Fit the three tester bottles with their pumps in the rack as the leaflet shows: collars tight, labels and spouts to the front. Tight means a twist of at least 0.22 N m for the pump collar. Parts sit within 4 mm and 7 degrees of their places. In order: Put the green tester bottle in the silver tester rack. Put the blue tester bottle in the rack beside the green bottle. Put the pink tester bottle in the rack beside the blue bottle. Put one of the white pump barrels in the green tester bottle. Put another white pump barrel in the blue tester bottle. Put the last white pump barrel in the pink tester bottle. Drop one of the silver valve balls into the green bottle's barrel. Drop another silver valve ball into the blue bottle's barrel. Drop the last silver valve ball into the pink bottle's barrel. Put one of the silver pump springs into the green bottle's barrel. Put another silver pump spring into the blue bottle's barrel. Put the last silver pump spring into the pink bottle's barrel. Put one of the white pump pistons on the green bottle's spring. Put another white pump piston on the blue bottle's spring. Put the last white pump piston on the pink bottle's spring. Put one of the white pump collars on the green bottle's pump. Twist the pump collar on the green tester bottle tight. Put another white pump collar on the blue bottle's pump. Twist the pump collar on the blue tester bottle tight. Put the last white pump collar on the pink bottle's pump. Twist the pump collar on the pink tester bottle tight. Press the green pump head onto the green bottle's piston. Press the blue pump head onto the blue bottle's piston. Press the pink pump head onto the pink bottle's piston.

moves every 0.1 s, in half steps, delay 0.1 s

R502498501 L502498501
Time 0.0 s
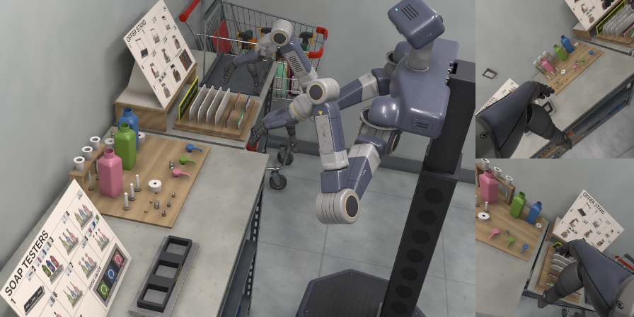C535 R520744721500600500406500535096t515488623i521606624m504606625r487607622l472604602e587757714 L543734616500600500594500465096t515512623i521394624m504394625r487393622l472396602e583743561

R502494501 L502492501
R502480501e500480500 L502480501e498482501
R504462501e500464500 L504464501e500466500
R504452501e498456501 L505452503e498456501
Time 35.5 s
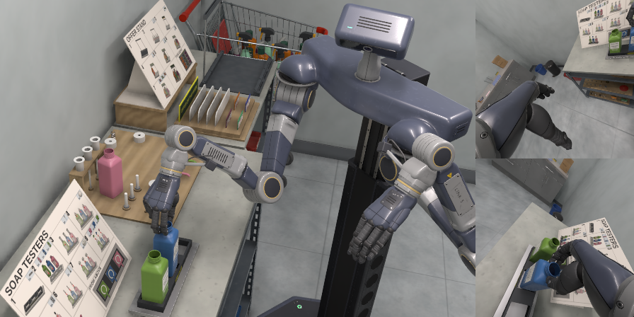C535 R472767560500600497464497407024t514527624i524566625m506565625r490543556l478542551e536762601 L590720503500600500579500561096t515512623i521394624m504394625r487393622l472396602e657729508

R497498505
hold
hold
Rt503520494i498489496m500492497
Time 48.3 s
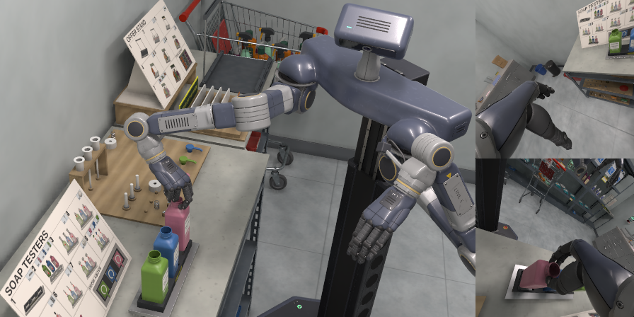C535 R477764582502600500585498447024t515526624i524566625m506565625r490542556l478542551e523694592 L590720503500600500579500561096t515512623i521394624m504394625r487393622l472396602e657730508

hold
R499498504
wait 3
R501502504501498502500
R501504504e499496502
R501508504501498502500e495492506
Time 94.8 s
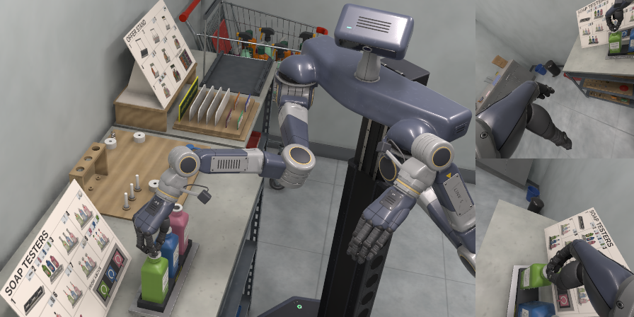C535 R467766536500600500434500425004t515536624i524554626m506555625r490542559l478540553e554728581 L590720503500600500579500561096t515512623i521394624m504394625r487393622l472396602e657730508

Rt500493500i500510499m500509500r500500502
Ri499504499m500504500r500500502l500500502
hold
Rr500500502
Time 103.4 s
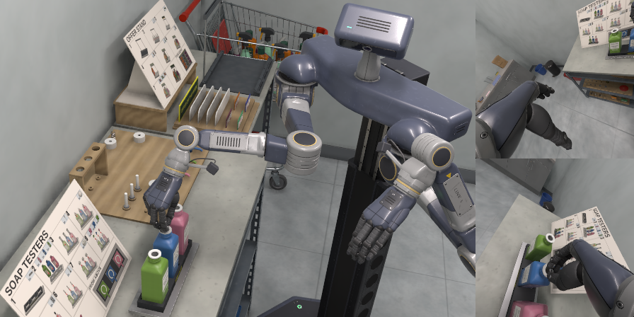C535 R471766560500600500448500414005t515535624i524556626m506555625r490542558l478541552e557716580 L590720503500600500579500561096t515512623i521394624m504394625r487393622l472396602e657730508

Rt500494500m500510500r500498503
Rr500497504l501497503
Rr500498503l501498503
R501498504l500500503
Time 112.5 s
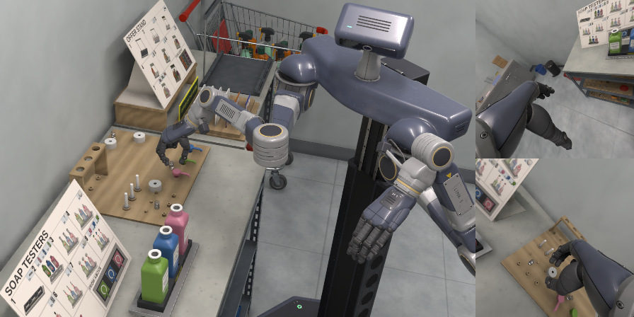C535 R469771643500600500400500497029t515525624i524568626m506569625r490540566l478539560e535714584 L590720503500600500579500561096t515512623i521394624m504394625r487393622l472396602e657730508

R488540614501540502500e418528541
R487546612500538500500
R488548608500534500500
R490548599502528499500
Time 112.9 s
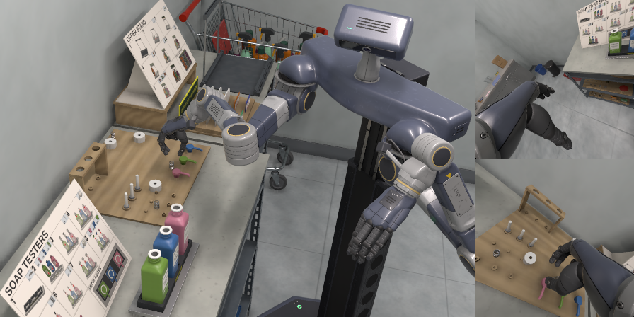C535 R466781668501600499404501528029t515525624i524568626m506569625r490540566l478539560e516721593 L590720503500600501579500561096t515512623i521394624m504394625r487393622l472396602e657730507

R493548581502522501500e454534549
R495548560501516502500
R496544537500508500500
R501536516500504500500
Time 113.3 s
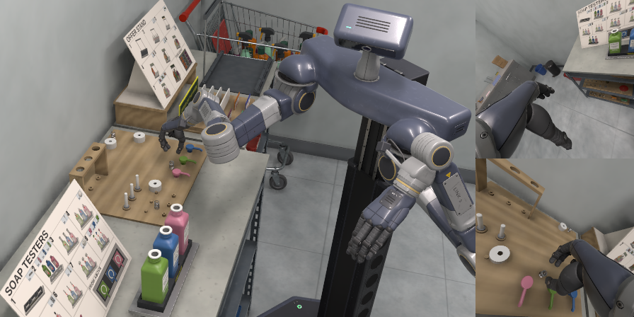C535 R464792686500600499411501545029t515525624i524568626m506569625r490540566l478539560e504729605 L590720503500600500579500561096t515512623i521394624m504394625r487393622l472396602e657730508

R501522504
R500508500
hold
hold
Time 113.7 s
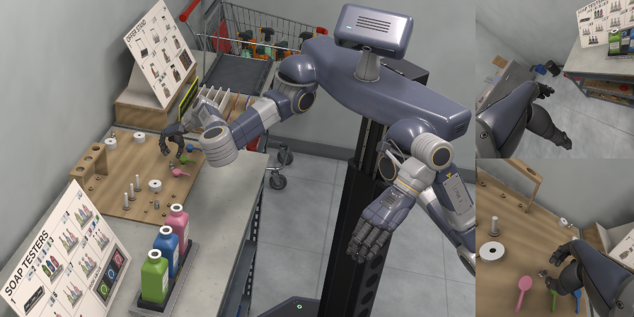C535 R464797688501600499411501546029t515525624i524568626m506569625r490540566l478539560e504732606 L590720503500600500579500561096t515512623i521394624m504394625r487393622l472396602e657730508

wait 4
R502500499
hold
hold
R501502502i500498500m500499500
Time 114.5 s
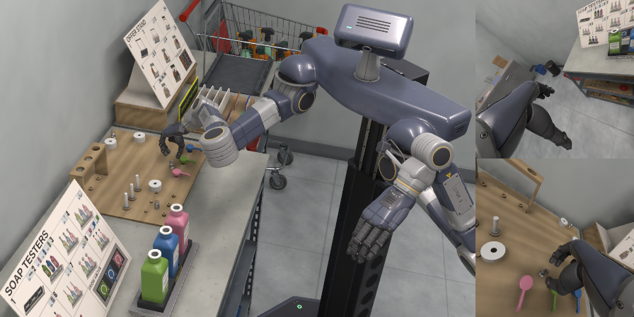C535 R464797688500600500411501546029t515525624i524568626m506569625r490540566l478539560e504732606 L590720503500600500579500561096t515512623i521394624m504394625r487393622l472396602e657730508

R501522504t500505500i500494500m500495500
R501540504501500502500i500494500m500495500e506524505
R501542504i500493500m500495500e507524502
R501532502t500504500i500493500m500495500e505518503
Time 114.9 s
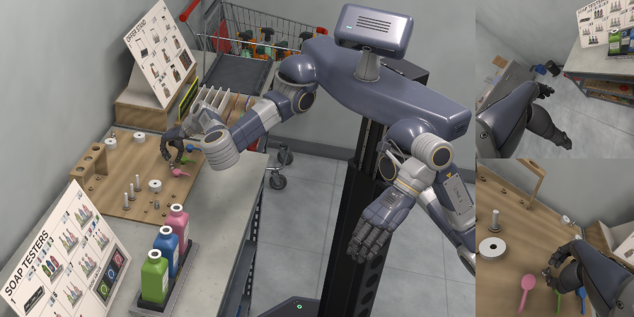C535 R464803688500600500411500546020t515529624i524563626m506564625r490540566l478539560e504735607 L590720503500600500579500561096t515512623i521394624m504394625r487393622l472396602e657730508

R501518502i500493500m500495500
Rt500504500i499493499m500495500
Rt500504500i499493499m500494500
Rt500502499i499498499m500499499
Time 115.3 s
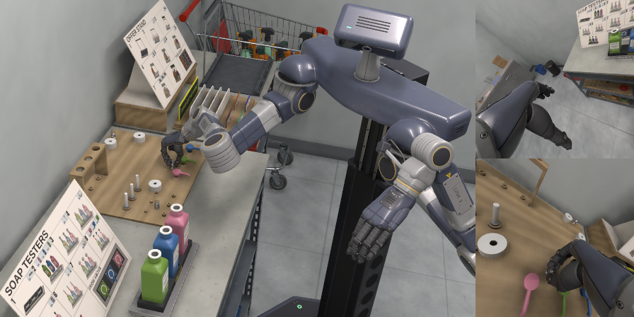C535 R464806688500600500411500546011t515531625i524555626m507559626r490540566l478539560e505738607 L590720503500600500579500561096t515512623i521394624m504394625r487393622l472396602e657730508

Rt500507498i499498499m500498498r500500498l501500498
Rr500500497
Rt501508498i500496499m499496499l501500497
Rr500500497
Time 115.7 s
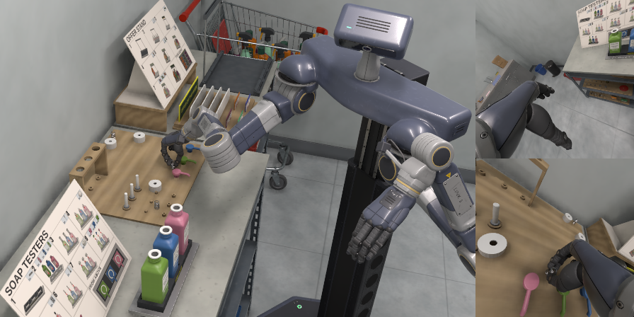C535 R464806688500600500411500546010t515532624i523555626m507559625r490540563l479539558e505738607 L590720503500600500579500561096t515512623i521394624m504394625r487393622l472396602e657730508

Rr500500497l500500498
Rm500495498l500500498
R501496502i499498499r500501497l500501498
R502476499500498500500l501501498
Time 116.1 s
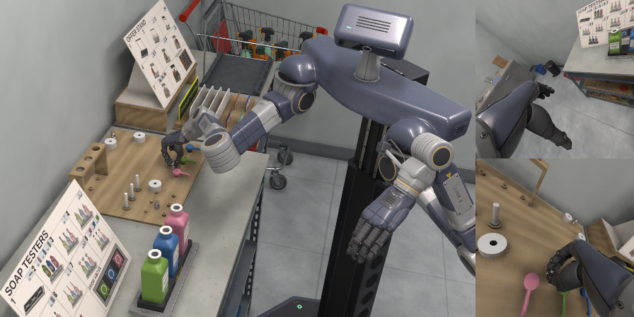C535 R464806688500600500411500546008t516533624i524553625m506559626r490540560l479539555e505738607 L590720503500600500579500561096t515512623i521394624m504394625r487393622l472396602e657730508

R502454491t500507498
R502446466500494500500r500501498l500501498e515458466
R502446437500490500500e535452450
R502446414500486500500e557450437
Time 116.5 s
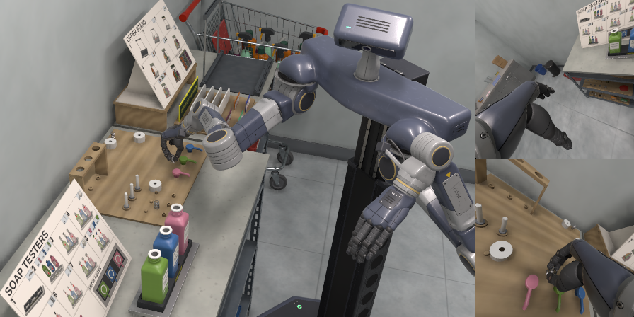C535 R464797683500600500410500543008t515533624i524553625m506559626r490542558l479541553e506733603 L590720503500600500579500561096t515512623i521394624m504394625r487393622l472396602e657730508

R502448399500482500500e571446435
R504454393500480500500e581444441
R504456393500478500500
R502458393500476500500
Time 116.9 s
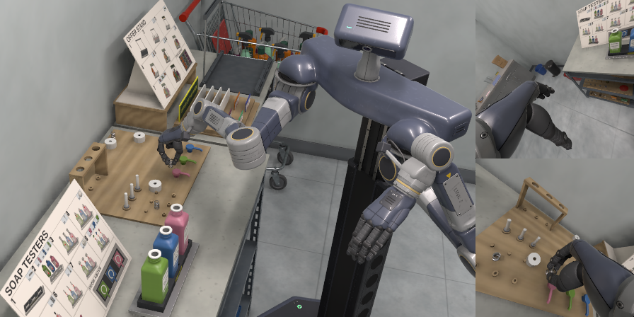C535 R464786660499600501405499530008t515533624i524553625m506559626r490542557l478541552e522721590 L590720503500600500579500561096t515512623i521394624m504394625r487393622l472396602e657730508

R504462393498474501500
R503462391498472501500e581452478
R501462391500470500500
R501464389500470500500
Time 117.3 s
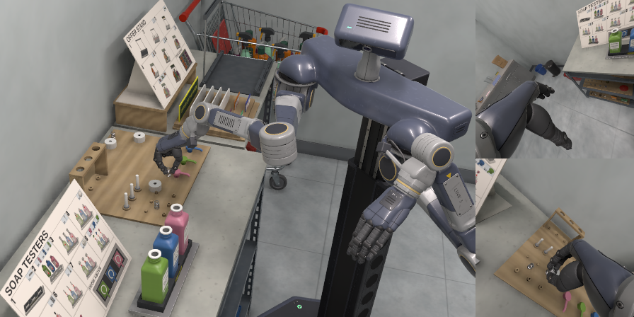C535 R465777635499600500400499510008t515533624i524553625m506559626r490542557l478541552e542711582 L590720503500600500579500561096t515512623i521394624m504394625r487393622l472396602e657730508

R503466389498470501500
R503468389498470499500e552470501
R501468391498470501500e545470503
R501468391498470501500e540480503
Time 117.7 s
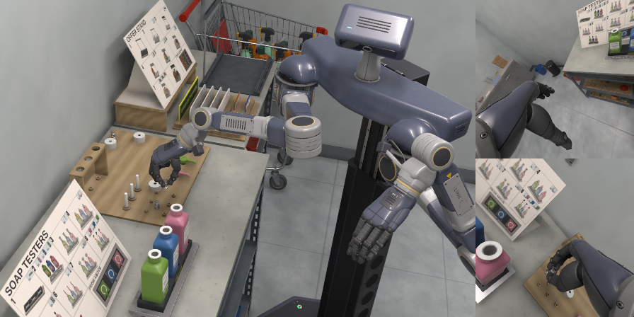C535 R465769609499600500401499487008t515533624i524553625m506559626r490542557l478541552e557704581 L590720503500600500579500561096t515512623i521394624m504394625r487393622l472396602e657730508

R503470389498470501500t499506498i500499500m500494497e534506501
R502472387500472500500e525524499
R503472389500472500500e515514500
R503474389498474501500e511498501
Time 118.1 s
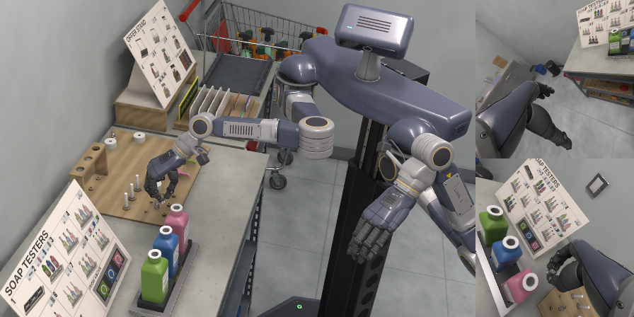C535 R466763584498600500406498465008t515533624i524553625m506558625r490542557l478541552e565704581 L590720503500600500579500561096t515512623i521394624m504394625r487393622l472396602e657730508

R503474389498476501500e498496501
R503476389498476501500e496502499
R501480389498478501500e485504498
R501486398498484501500e480506497
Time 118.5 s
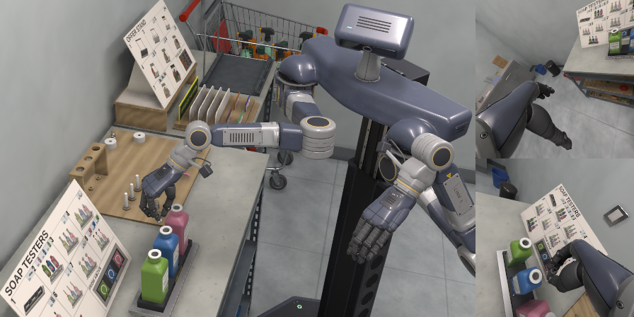C535 R467757558498600499415498448008t515533624i524553625m506558625r490542557l478541552e565704581 L590720503500600500579500561096t515512623i521394624m504394625r487393622l472396602e657730508

R503492410498488501500m500495498e480508497
R502502429498490501500t499505499i499500500r500500501e480514497
R501510448498492501500t499506499l500500501e480514497
R502518470t499507498i499499499
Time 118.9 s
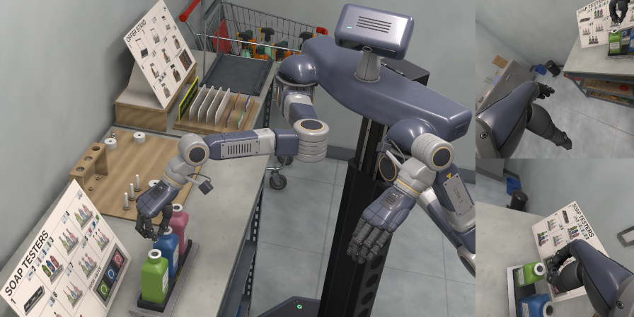C535 R467757539498600499420498440008t515533624i524553625m506559625r490542558l478541552e561706581 L590721503500600500579500561096t515512623i521394624m504394625r487393622l472396602e657730508

R502522491498498501500
R501514502t500507498i500499500r500501499l501500499
hold
hold
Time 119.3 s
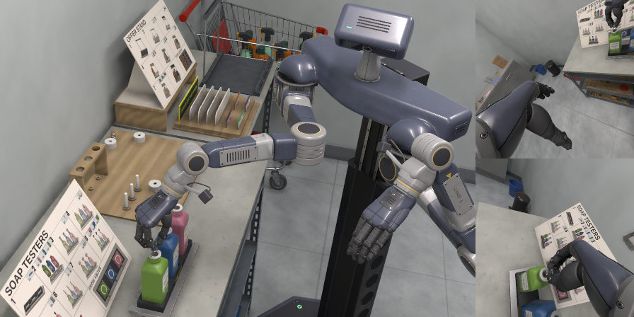C535 R467761536498600498421498439008t515533624i524554625m506559626r490542558l479541552e560709580 L590720503500600500579500561096t515512623i521394624m504394625r487393622l472396602e657730508

hold
hold
hold
hold
R501498504
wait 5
R501506504
R501512504
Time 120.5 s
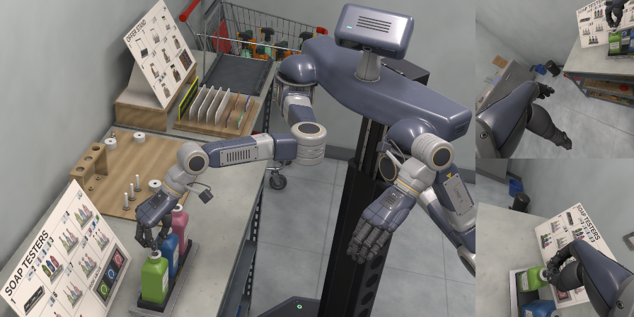C535 R467760536498600498421498439008t515533624i524554626m506559626r490543557l479541552e560709580 L590720503500600500579500561096t515512623i521394624m504394625r487393622l472396602e657730508

R501514502
R501512502
R501510504
R501510504
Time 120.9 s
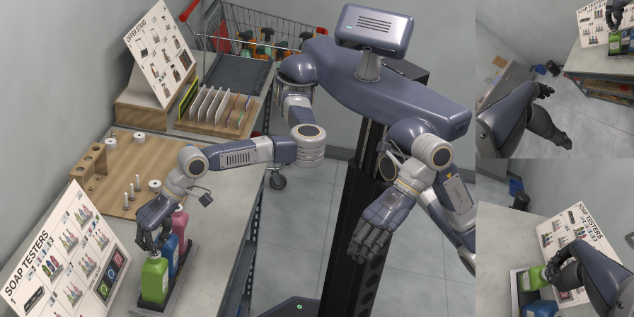C535 R467763536498600498421498439008t515533624i524554626m506559626r490543557l479541552e560710580 L590720503500600500579500561096t515512623i521394624m504394625r487393622l472396602e657730508

hold
hold
Rt501507498m499494497
hold
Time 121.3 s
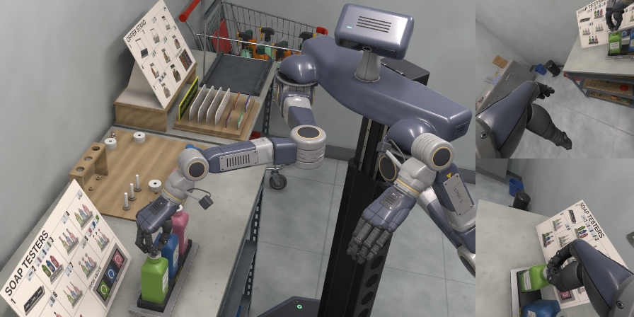C535 R467765536498600498421498439008t515533624i524554626m506559626r490543557l479541552e560711580 L590720503500600500579500561096t515512623i521394624m504394625r487393622l472396602e657730508

Rt500505499m500495498
R501500504500498500500t499502500m501499500
R501502502500496500500t499499500i500501500m501501500
Rt499498500i500503500m500502500
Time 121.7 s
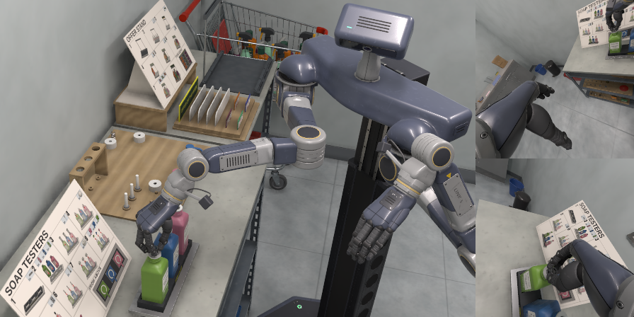C535 R467765536498600498421498438009t515532624i524554626m506559626r490543557l479541552e560711580 L590720503500600500579500561096t515512623i521394624m504394625r487393622l472396602e657730508

Rt500497500i500504500m500503500
Rt500496500i500505500m500504500
Rt500493500i500513500m500508500r500499502l500498502
Rt500496500r500497504l500498505
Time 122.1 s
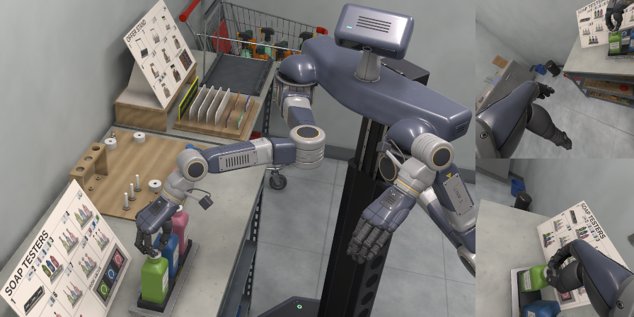C535 R467765536498600498422498437016t515529624i524557626m507562626r490543557l479541552e560711580 L590720503500600500579500561096t515512623i521394624m504394625r487393622l472396602e657730508

Rr500498506l500499505
R499498504l500500503
R500492506r500501503l500500502
R498476515r500500502l500500502
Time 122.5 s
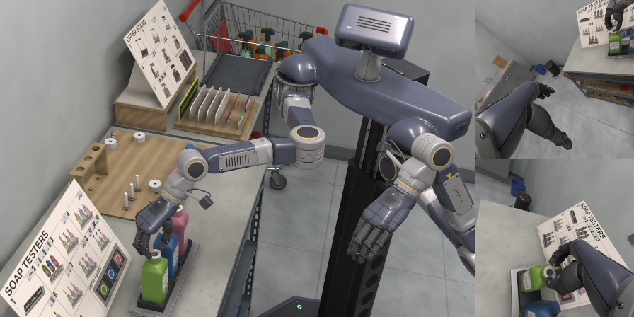C535 R467765536498600498422498437029t515525624i524569626m507569626r490540563l479539557e560711580 L590720503500600500579500561096t515512623i521394624m504394625r487393622l472396602e657730508

R498468534r500500502e501470502
R495476568
R492494600l501500501
R489510618r500500501
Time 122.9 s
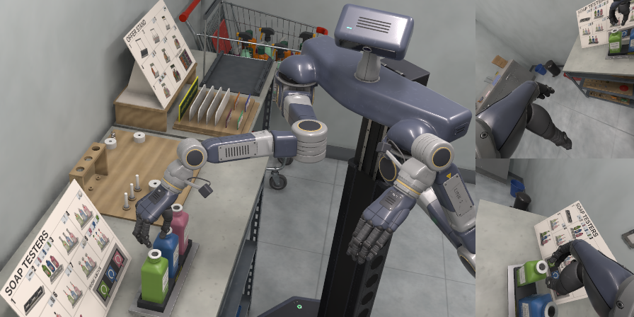C535 R466760543498600498422497437029t515525624i524569626m507569626r490540565l478539559e561706581 L590721503500600501579500561096t515512623i521394624m504394625r487393622l472396602e657730508

R487520625499498498500e484488501
R487528625501498498500e469490501
R486532623e461496501
R486534623
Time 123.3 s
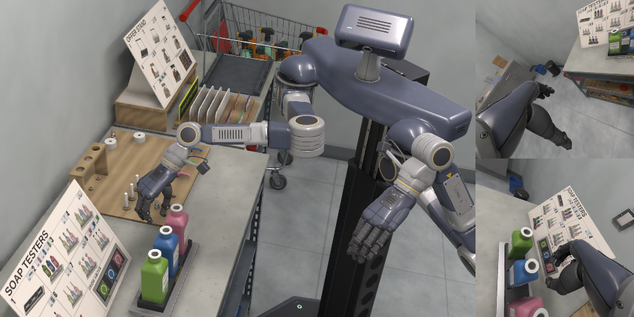C535 R463764570499600498422498437029t515525624i524569626m507569626r490540566l479539560e557703581 L590720503500600500579500561096t515512623i521394624m504394625r487393622l472396602e657730507

R488536622502498499500
R488540620e431520506
R488544620e419520514
R489546618e411530522
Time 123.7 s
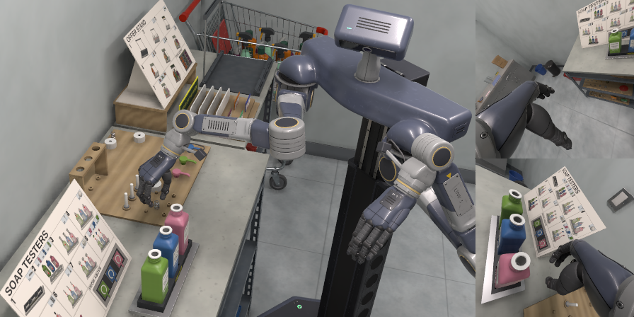C535 R460773596499600499423498436029t515525624i524569626m507569626r490540566l479539560e544706582 L590720503500600501579500561096t515512623i521394624m504394625r487393622l472396602e657730507

R490550615501498498500e412538526
R491554609e412542534 Le498502499
R491554597e420544540
R491552576e438542537
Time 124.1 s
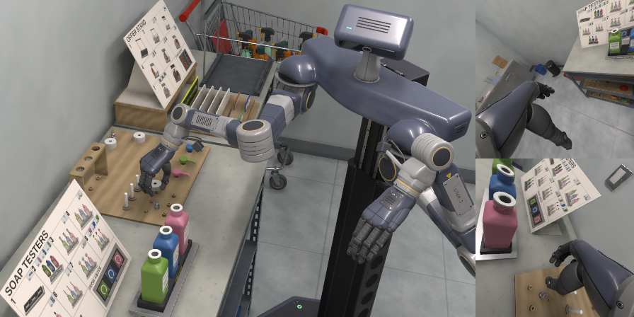C535 R458784622500600500424500436029t515525624i524569626m507569626r490540566l479539560e525714588 L590720503500600500579500561096t515512623i521394624m504394625r487393622l472396602e657730508

R495550554e458540529
R500542527e480530516
R500530508e493514506
R501516502e499508502
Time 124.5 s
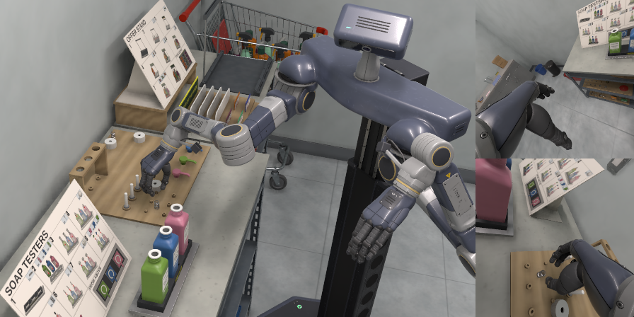C535 R457795633500600499424500435029t515525624i524569626m507569626r490540566l479539560e515722594 L590720503500600500579500561096t515512623i521394624m504394625r487393622l472396602e657730508

hold
hold
hold
hold
hold
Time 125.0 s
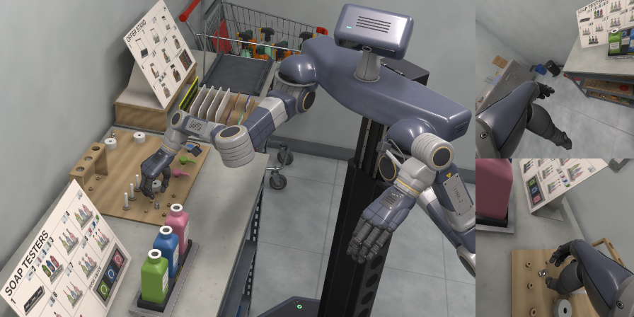C535 R457797633500600500424500436029t515525624i524569626m507569626r490540566l479539560e514723594 L590720503500600500579500561096t515512623i521394624m504394625r487393622l472396602e657730508

R501522502t500505500i500494500m500494500
R500542500
R501544502t500505500i500494500m500494500
R499532502t500504500i500494500m500494500e499512502
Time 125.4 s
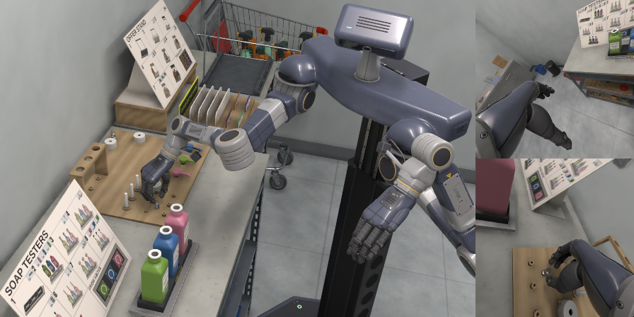C535 R456803633500600500424500435020t515529624i524564626m507564626r490540566l479539560e514726595 L590720503500600500579500561096t515512623i521394624m504394625r487393622l472396602e657730508

R501516502t500504500i500494500m500494500
R501504502t500505500i500493500m500494500
Rt500503500i500497500m500494500
Rt501503499i499497499m500498499
